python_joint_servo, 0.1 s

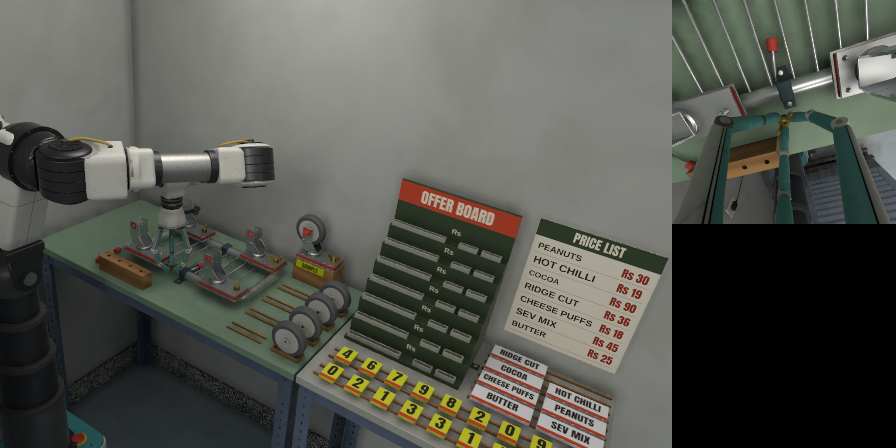R joints 91 36 -116 106 -97 66 28, 422 -96 55, 0 0 -100, -72 -69 0, 13, tips 0 -13 199, 11 7 199, -11 7 199. Torso joints 421. Base. Camera -636 -1120 981, 81 39 -45, 49 -86 13
arm.servo_j([1.590, 0.636, -2.020, 1.858, -1.700, 1.150, 0.487])
arm.gripper.move(0.013)
arm.move_thumb(0.000, -0.013, 0.199)
arm.move_index(0.011, 0.007, 0.199)
arm.move_middle(-0.011, 0.007, 0.199)
torso.move(0.421)
base.move(0.000, 0.000, 0.000)

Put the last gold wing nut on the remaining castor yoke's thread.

arm.servo_j([1.618, 0.526, -2.004, 1.776, -1.630, 1.164, -0.004])
arm.gripper.move(0.001)
arm.move_thumb(0.000, -0.002, 0.195)
arm.move_index(-0.001, -0.003, 0.194)
arm.move_middle(0.001, -0.001, 0.195)
